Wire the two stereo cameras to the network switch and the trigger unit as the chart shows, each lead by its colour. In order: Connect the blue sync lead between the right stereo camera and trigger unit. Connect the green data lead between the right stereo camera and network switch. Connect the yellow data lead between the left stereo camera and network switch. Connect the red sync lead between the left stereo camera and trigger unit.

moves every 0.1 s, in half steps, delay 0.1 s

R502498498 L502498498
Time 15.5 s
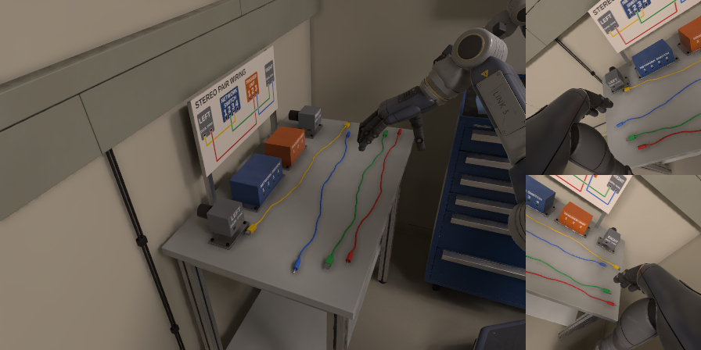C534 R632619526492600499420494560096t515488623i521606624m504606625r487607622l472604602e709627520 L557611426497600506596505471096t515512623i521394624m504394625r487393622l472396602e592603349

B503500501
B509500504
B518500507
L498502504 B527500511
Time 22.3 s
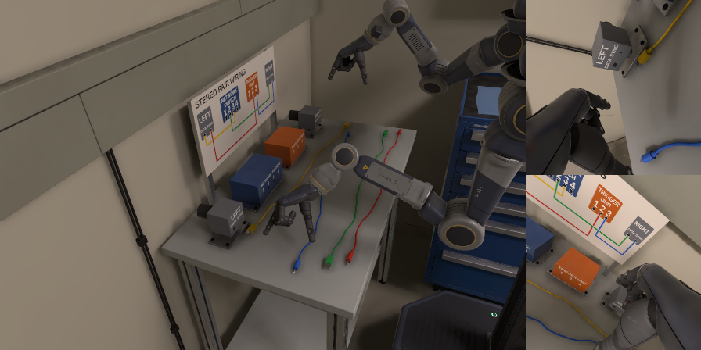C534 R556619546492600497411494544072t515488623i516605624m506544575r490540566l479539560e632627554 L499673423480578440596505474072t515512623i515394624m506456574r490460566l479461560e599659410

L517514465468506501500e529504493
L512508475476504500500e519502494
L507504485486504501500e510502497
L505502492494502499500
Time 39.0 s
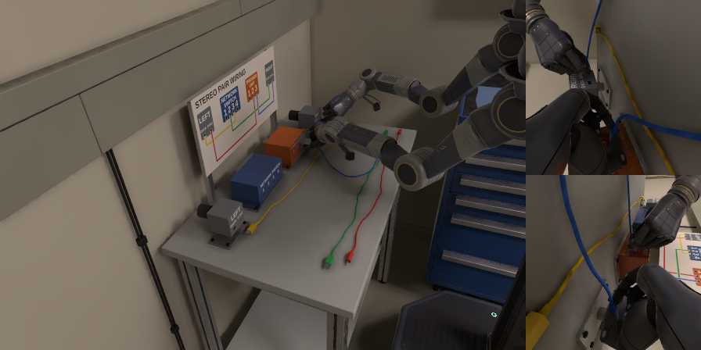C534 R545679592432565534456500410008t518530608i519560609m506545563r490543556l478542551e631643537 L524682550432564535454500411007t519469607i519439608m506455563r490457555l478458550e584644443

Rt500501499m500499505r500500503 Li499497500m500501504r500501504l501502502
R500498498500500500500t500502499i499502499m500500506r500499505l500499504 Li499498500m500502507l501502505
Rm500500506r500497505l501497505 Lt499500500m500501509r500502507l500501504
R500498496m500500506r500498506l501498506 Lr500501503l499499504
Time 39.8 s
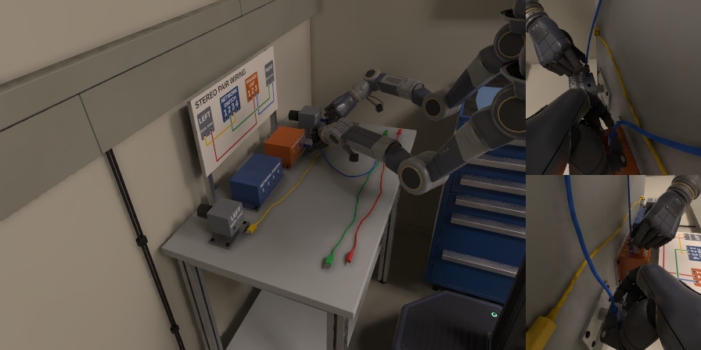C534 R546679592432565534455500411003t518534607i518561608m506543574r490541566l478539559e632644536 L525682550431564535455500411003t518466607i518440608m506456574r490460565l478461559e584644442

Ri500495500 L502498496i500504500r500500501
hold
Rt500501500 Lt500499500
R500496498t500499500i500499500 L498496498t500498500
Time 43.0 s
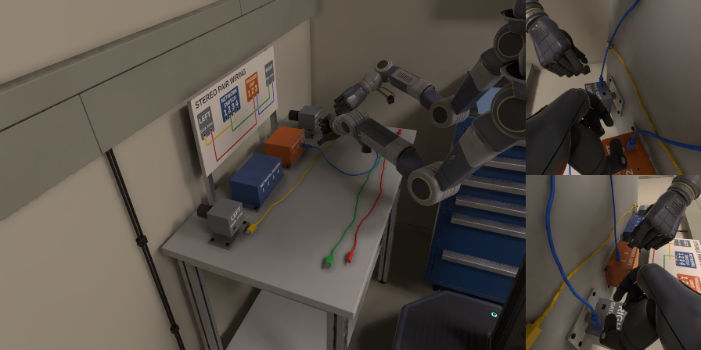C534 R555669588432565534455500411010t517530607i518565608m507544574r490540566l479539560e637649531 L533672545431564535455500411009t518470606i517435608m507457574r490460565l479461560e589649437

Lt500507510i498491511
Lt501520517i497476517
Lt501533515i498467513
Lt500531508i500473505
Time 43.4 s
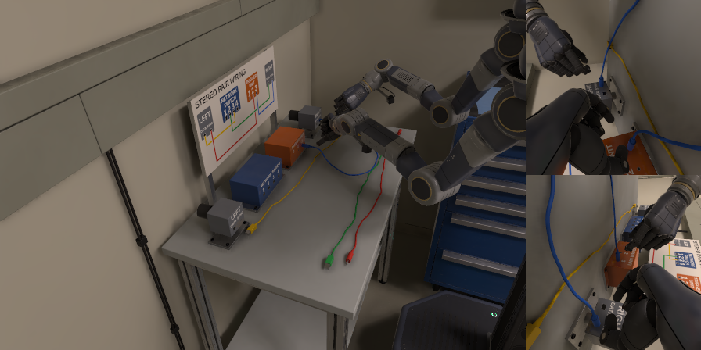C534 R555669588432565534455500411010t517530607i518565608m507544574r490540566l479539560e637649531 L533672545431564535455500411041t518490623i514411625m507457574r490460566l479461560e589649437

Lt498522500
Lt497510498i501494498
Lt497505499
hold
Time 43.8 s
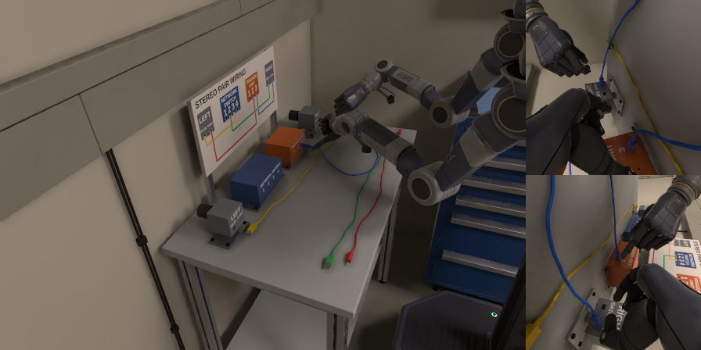C534 R555669588432565534455500411010t517530607i518565608m507544574r490540566l479539560e637649531 L533672545431564535455500411069t516512623i515399625m507457574r490460566l479461560e589649437

hold
Rt501498503i499503505
Rt501488512i497515514
Rt500473517i497530516
Rt500465513i499534510
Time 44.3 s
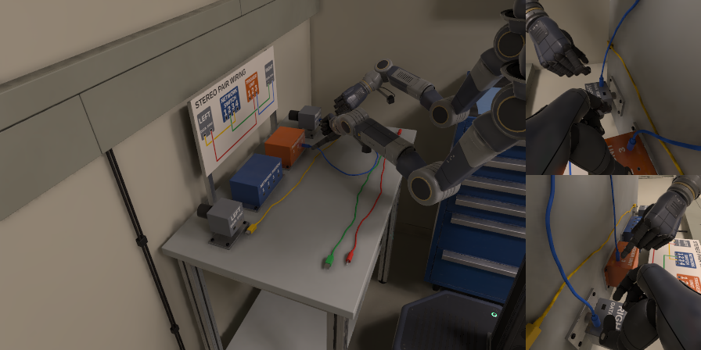C534 R555669588432565534455500411022t518523615i515575619m507544574r490540566l479539560e637649531 L533672545431564535455500411069t515512623i516399625m507457574r490460566l479461560e589649437

Rt500471504i501521502
Rt498484499i501511499
Rt497493498
hold
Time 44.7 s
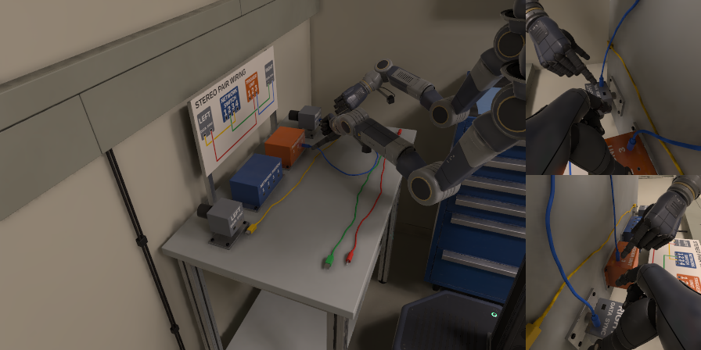C534 R555669588432565534455500411070t517489623i515604624m507544574r490540566l479539560e637649531 L533672545431564535455500411069t515513623i516399625m507457574r490460566l479461560e589649437

hold
R509498495500508500500t500509502i500490502 L501498472500498500500t500490501i499504500e513510489
R517498490498518500500t500517502i500483502 L497496443500494498500t500483501i499511500
R528496483496528500500i500484501 L494494411500492498500t500485501
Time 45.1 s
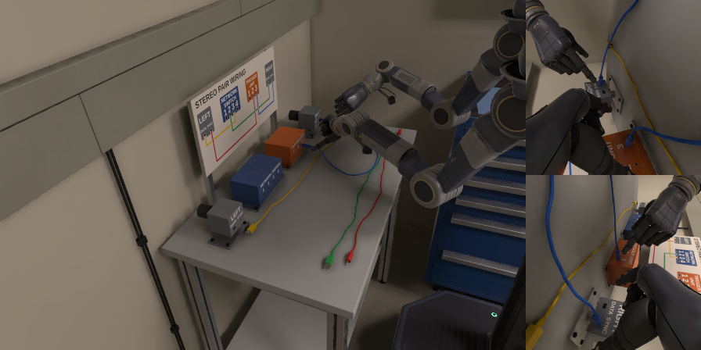C534 R557670587434565538449499414059t515496625i515596626m507544574r490540566l479539560e638651528 L533672540431564533456500410057t515503624i515405627m507457575r490460566l479461560e592652434

R536498479494536497500t500511500i500489500 L493492385500490498500t500487500
R540500478492542497500t500508499i500489499 L492494371500490498500t500486500i500507499
R544498480492548497500t500510500i500488500 L490494367500488498500t500486500i500511500
R546498480492550497500t500510500i500488500 L490496369500480498500t500488500i500512500
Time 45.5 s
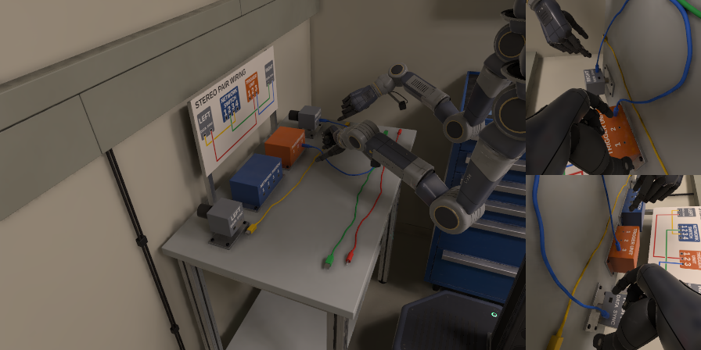C534 R566670584451569553425497434037t515510624i515580625m507544574r490540566l479539560e646657514 L531670512430565528464501407034t515486624i515416625m507457575r490460566l479461560e600658417

R546500478492548497500t500511500i500488500 L490496369500472496500t500491500i500512500
R546500478492548497500t500509500i500495500 L490496369503464494500t500492500i500512500
R544498480494550497500t500509500i500495500 L490496371503456492500t500499500i501505500m500500499
R544500480494550497500t500501499i500496499 L490498372501446490500t501486497i502516497m500500498r500499498l500500498
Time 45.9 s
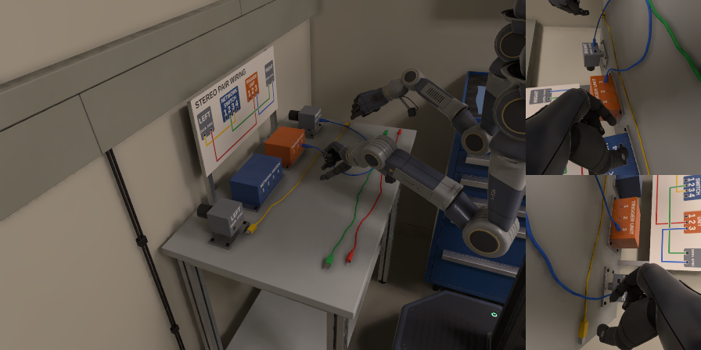C534 R578670579478573564404495472019t515523625i515569625m507544574r490540566l479539560e655660501 L529670479428569507494504400018t515477624i515430625m507457574r490460566l479461560e613660402

R544502482492548499500t501512497i502483496m500500498r500500498l500500498 L488498372501438490500t500499500i500502500m499500500r500500501l501500500
R544506482492548499500t500502500i500498500m499500500r500500501l501500500 L488498374503432488500t501488497i501513497m500500499r500500499l500500499
R544512482492550497500t501513498i501491498m500500499r500500499l500500499 L487500376503430488500t500504501i499496501m500500501r500500501l500500501
R542516484492550497500t499498501i498508502m500500501r500500501l500500501 L487502378503428488500
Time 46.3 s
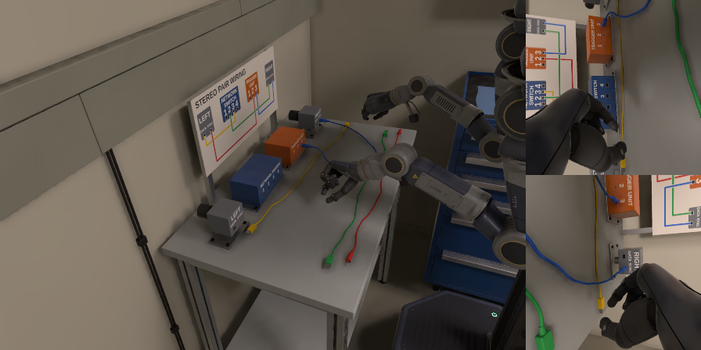C534 R588672576500577564400496505009t516529624i516561624m506544573r490540566l479539559e663660492 L527670454437574478538505408005t516468623i516440624m507457573r490460565l479461559e622659393

R540516486492548497500i499506501 L487506380503428488500i499493502
R537518487492544497500 L485518382503430488500
R533516491494540497500 L486528390503434490500
R525512492496530498500 L490528417501448492500
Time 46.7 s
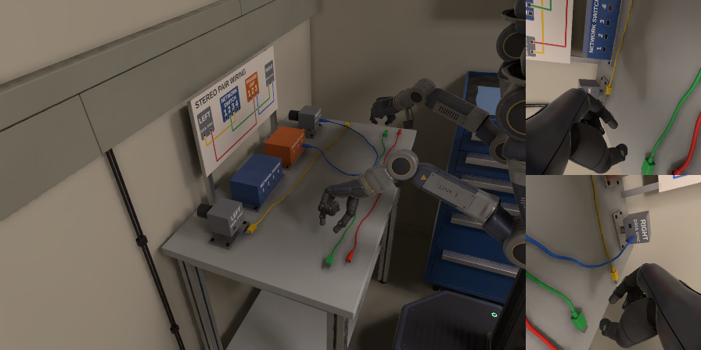C534 R597676573522580556408499538014t515527624i515567625m506544574r490540566l479539560e666659490 L525674427462580454579502439014t515474624i515433626m507457574r490460566l479461560e624658394

R517508494496520500500 L493520443501464494500
R510504497498510500500 L497510472500480498500
hold
L502500500
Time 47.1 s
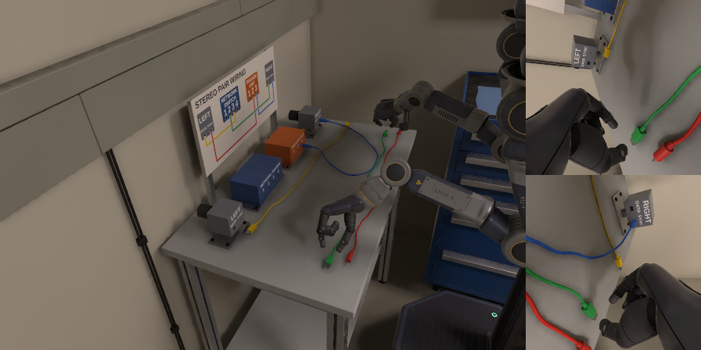C534 R599677572527581552411500547014t515526624i515567625m506544574r490540566l479539560e667659490 L524677419472581448589501454014t515474624i515433626m507457574r490460566l479461560e623658395

hold
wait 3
R502500500 L502502500
hold
hold
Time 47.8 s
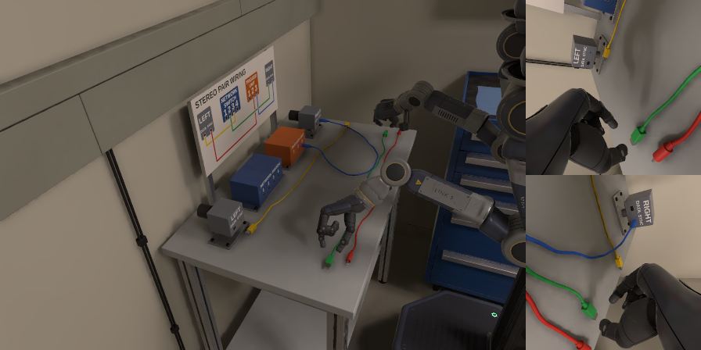C534 R599677572527581552411500546014t515526624i515567625m506544574r490540566l479539560e666659490 L524677420472581448589500454014t515474624i515433626m507457574r490460566l479461560e624658395

hold
R502514502 L500512498500498500500
R504528504500498500500 L500526496500496498500
R504534504 L500534496500496498500
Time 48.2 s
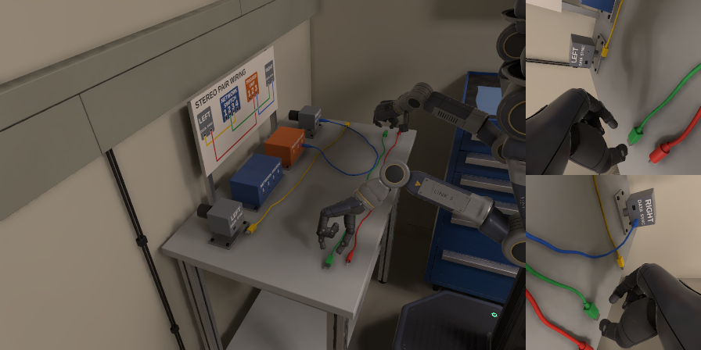C534 R599680573527581552411500546014t515526624i515567625m506544574r490540566l479539560e667659489 L524680419474581448589500455014t515474624i515433626m507457574r490460566l479461560e624658395

R504534502500498500500 L500534498500496500500
R502528500 L502530498
R502522500 L502522498
R502512498 L502512500
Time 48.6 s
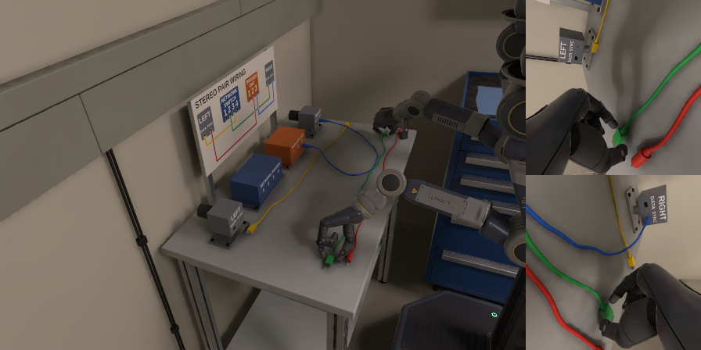C534 R599687573526581553411500545014t515526624i515567625m506544574r490540566l479539560e668659488 L524687419475581447590500456014t515474624i515433626m507457574r490460566l479461560e625658394

R502504498
hold
hold
Rt501505500i500496500 Lt500495500i500506500
R502502498 L502500498
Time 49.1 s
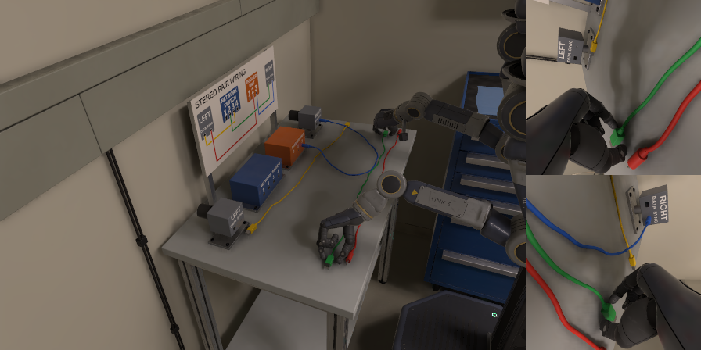C534 R599687573526581553411499545014t514527624i515567625m506544574r490540566l479539560e668659488 L524687419474581447590500456013t515473624i515434626m507457574r490460566l479461560e625658394

Li501507500
Rt501504500i501495500 Lt500496500i501508499
R502502498t501504500 Li501508499
Ri501495500 L502502498t500497500i501507499
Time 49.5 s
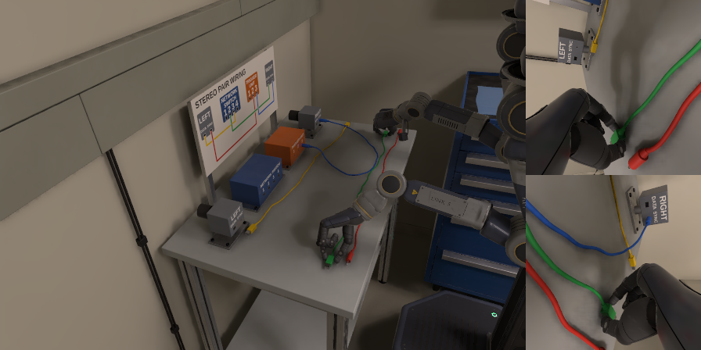C534 R599687573526581553411499545006t515532624i515563626m506544574r490540566l479539560e668659488 L524687419474581447590500456005t515468624i515440626m507457574r490460566l479461560e625658394

R502502498t500504500i500494500 Lt500499500i500504499
Rt500504500i501494500 Lt501494498i501507497m500500498r500500499l500500499
Rt501500500i500497499 Lt501490497i502511496m500500497r500500497l501500497
R504500498t501504498i501493497m500500499l500500499 L502498498t501489497i502512496m500500497
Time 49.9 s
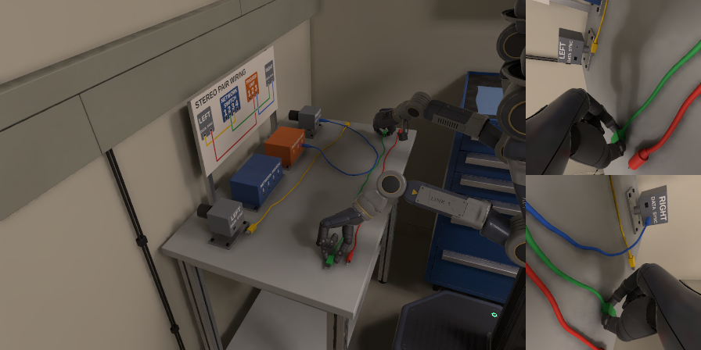C534 R599686573526581553411499545004t515534625i515561626m506544574r490540566l479539560e668659488 L524687419474581447590500456003t515467624i516442625m507457572r490460565l479461558e625658394

R504482498t501509497i502489496m500500497r500500497l501500497 L502478498m500500497r500500497l501499497
R498458500498496500500t501510497 L500454504500504500500t501491497i502510497m500500497r500500497l501500497
R480438502500478500500t501507498i501495499m500500497r500500497 L491442529500522500500t501494498i501506498m500500497l500500498
R459434506500458500500t500505499i500496499m500500497r500500497l500500498 L481440556500542500500t501495499i501504499m500500497r499500497l500500498
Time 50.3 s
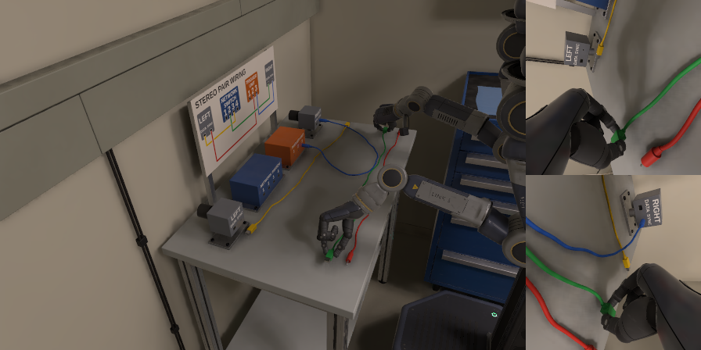C534 R597679574522581554408500538003t515534624i516560625m506544571r490540563l479539557e666659490 L523679422471581449586500450003t515468624i516442626m507457569r491460561l479461555e623659396

R445446511500446500500m500500497l500500498 L473450578500556500500i500505499m500500497r499499498l500499499
R435458512500438500500t500506498i501493498m500500497r500500497l500501498 L468464589500564500500t501493498i501506498m500499498l500499499
R430468514500434500500t500508498i501492498m500500497l500501498 L465474591500568500500t501492498i501508497m500499498r500499499l500499499
R430472514500432502500t501509497i502491497m500500497r500501497l500501498 L463480591502570500500t501491498i502509497m500499498r500499498l500499498
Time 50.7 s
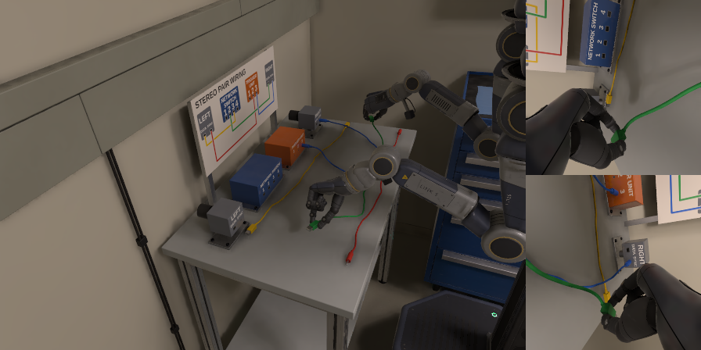C534 R582669576497581559400501493003t515534624i516560626m507544567r490540560l479540554e655660500 L515670442451581467554499416004t515468624i516442626m507456566r490459559l479460553e613660403

R428480513500432502500t501510497i502490497m500500497l500501498 L463486591502570500500t501490497i502510497m500499498
R426486515500434500500t502511496i502489496m500500497l500501498 L463492591502568500500t501489496i502511496m500500498r500499498
R424490517500434500500t501511497r499501498 L461498593502568500500t501489497i501511496l500499499
R424492517500434502500m500501498l500501499 L459500593502568500500m500500499r500499499
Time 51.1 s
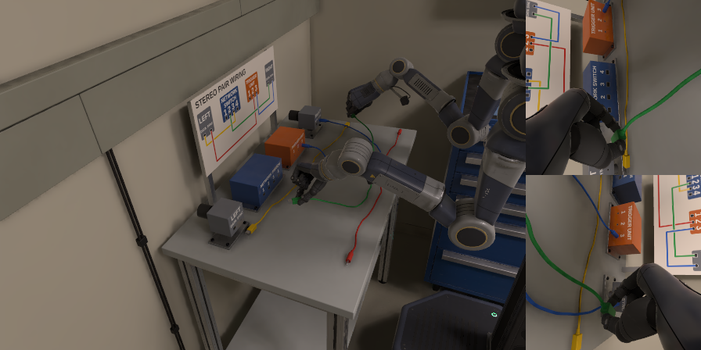C534 R561665580465581547420500440002t515534624i516559625m507544564r490542557l478541552e641655518 L504668467441581501498500400003t515467624i516442625m507455563r490458557l478458551e597658413

R426494515500434502500l500501499 L462498587502564500500
R432496516500440500500r500501499 L466498579502558500500e415462546
R447498511500454500500 L474500560500546500500
R465498507500468502500 L484500543500534500500
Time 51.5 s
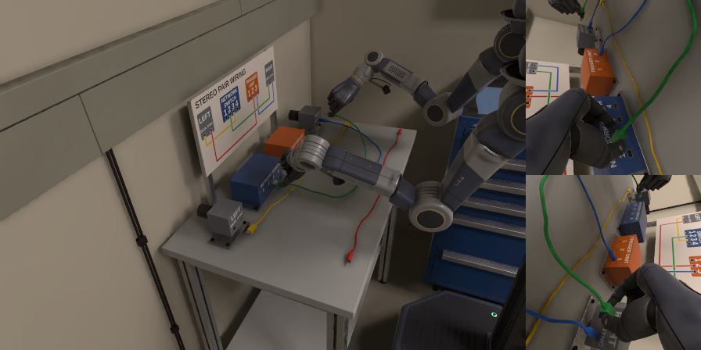C534 R548665583450581530448500414003t515534624i516560625m507545563r490542556l478542551e629643535 L498668483446581522462500408004t515467624i516442625m507455563r490457556l478458551e579651422

R486498501500484502500 L492498519
Rt501509497i501491497 L500498502502504500500t501491497i501509497
R502498496t501506498i500495498 Lt501494498i501505498
Rt501504499i500496499m500499502r500500501l501499501 Lt501495499i501504499m500501501r500500501l501501501
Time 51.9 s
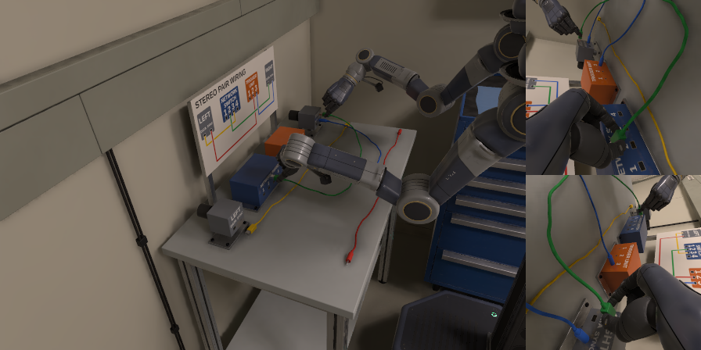C534 R546665583447581527455500411003t515534624i516560625m507545563r490543556l478542551e628641538 L497668485448581527455500411004t515467624i516442625m507455563r490457556l478458551e576649423

Rm500499503r500500502l501499502 Lm500501502r500500502l501501502
Rr500499503 Lm500501503r500501502
Rm500500502l500499502 Lt500496499
Rt500506498i501493498 L502500498t500495498i501507498r500501501l500501501
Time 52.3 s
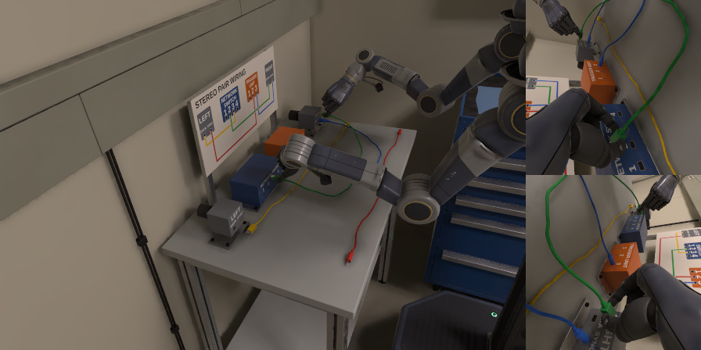C534 R545665583447581527454500411003t516534624i515561626m507544566r490541559l478541553e628641538 L496668485448581527455500411004t516467624i516441626m507456566r490458558l479459553e576649423

R500512498500500498500t501510497i502489497 L502514500498500498500t500490497i501512496
R500532498500500496500t501513495i503486495m500500499r500501499l500501499 L502532500496498498500t501487496i502514495m500499499r500499499l500500499
R498544498499498494500i502486495m500500498r500501498l500501498 L500544502496496500500t501486496i502514495m500499498
R496546498499500494500t501514496i502486495 L500548502496496498500r500499498
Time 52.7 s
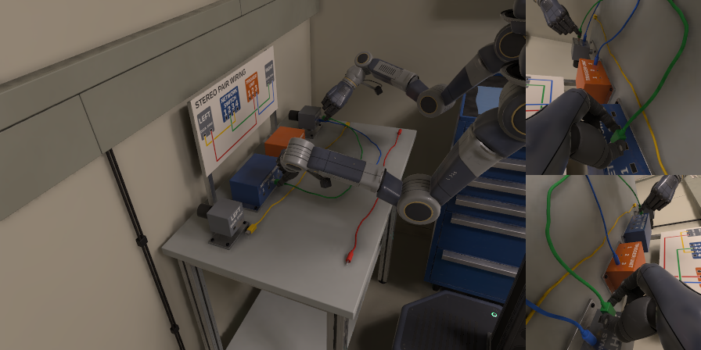C534 R545672583450583526455500411002t516535624i516560625m507544565r490542558l478541553e627641538 L496675486448582524456499410003t515467624i516442626m507455565r490458558l478459553e577649423

R494530501500500496500m500501498r500501498 L496534504m500500498r499499498l500499499
R492514503l500500499 L490514503l500499499
R494502501 L492502501
hold
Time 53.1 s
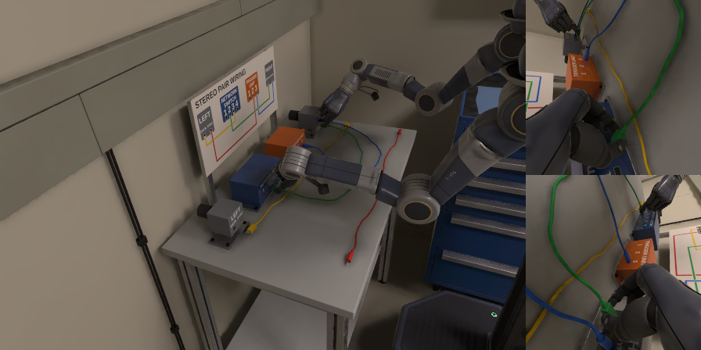C534 R543676584451584526455501411002t516535624i516560625m507545563r490543556l478541551e626639539 L495680487449583523457498410003t515467624i516442626m507455563r490457556l478458551e576649424

hold
hold
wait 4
R498498500500500498500 L500498498500502500500
R496496500498498496500 L498496498
